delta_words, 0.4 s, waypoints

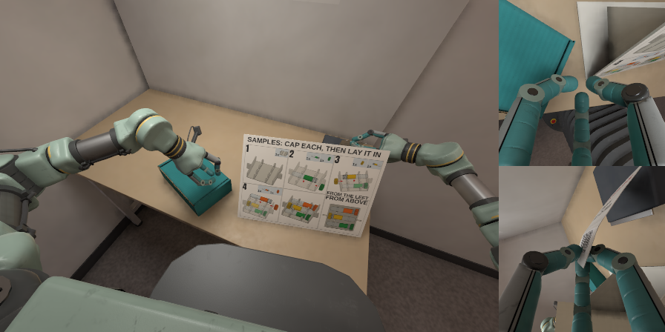R 377 488 520, -61 39 69, -29 70 -65, 0, tips 0 -8 146, 4 2 145, -7 5 145. L -116 499 383, 47 88 13, 84 -48 23, 12, tips 0 14 147, 12 -7 147, -12 -7 147. Base. Camera 665, 0 77 64, 100 0 0

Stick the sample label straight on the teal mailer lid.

R right 62 up 108 near 47 tipnear 12 ccw 1 tipleft 5t500510495i489494493m511493493 L right 0 open 1t500500500i500500500m500499500
